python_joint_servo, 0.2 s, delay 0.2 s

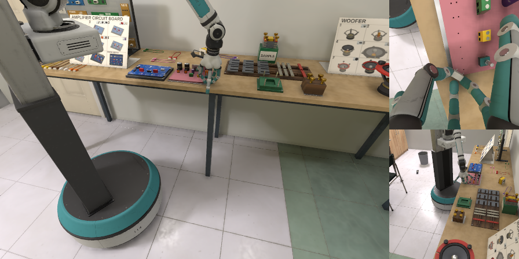R joints 27 59 84 13 41 -8, 600 -237 804, 2 15 -99, 87 -49 -5, 17, tips 0 -16 146, 105 -34 136, 10 16 147, -8 11 145, -105 -34 136. Torso joints 732. Base. Camera -81 -889 1239, 52 58 -63, 74 -67 -1
arm.servo_j([0.477, 1.023, 1.461, 0.226, 0.719, -0.137])
arm.gripper.move(0.017)
arm.move_thumb(0.000, -0.016, 0.146)
arm.move_index(0.105, -0.034, 0.136)
arm.move_middle(0.010, 0.016, 0.147)
arm.move_ring(-0.008, 0.011, 0.145)
arm.move_little(-0.105, -0.034, 0.136)
torso.move(0.732)
base.move(0.000, 0.000, 0.000)

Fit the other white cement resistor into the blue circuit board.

arm.servo_j([0.503, 1.037, 1.433, 0.216, 0.739, -0.179])
arm.gripper.move(0.002)
arm.move_thumb(0.000, -0.012, 0.144)
arm.move_index(0.100, -0.033, 0.139)
arm.move_middle(0.008, 0.011, 0.145)
arm.move_little(-0.097, -0.031, 0.141)
